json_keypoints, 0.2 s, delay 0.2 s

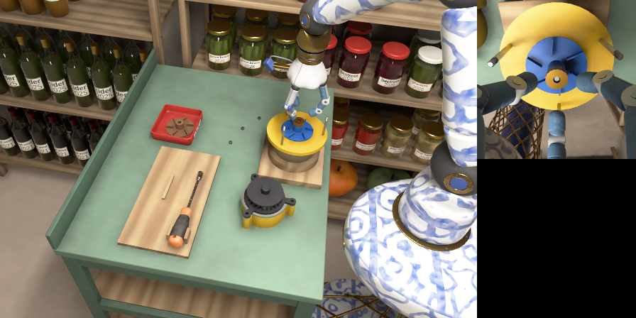R 363 -238 184, 0 0 -100, -55 -84 0, 41, tips 0 -29 146, 25 15 147, -25 15 147. Base. Camera 386 595 879, 10 -67 -73, -98 -18 3
{"arm": {"points": [362.3, -237.9, 303.5, 379.4, -212.5, 183.5, 345.8, -264.0, 183.5], "thumb": [0.0, -28.6, 146.5], "index": [24.7, 14.9, 146.6], "middle": [-24.7, 14.7, 146.6]}, "base": [0.0, 0.0, 0.000]}

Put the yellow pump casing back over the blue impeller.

{"arm": {"points": [361.7, -237.4, 318.8, 378.8, -211.9, 198.8, 345.1, -263.4, 198.9], "thumb": [0.0, -29.4, 146.5], "index": [25.0, 15.4, 146.6], "middle": [-24.7, 14.5, 146.6]}, "base": [0.1, 0.1, 0.000]}
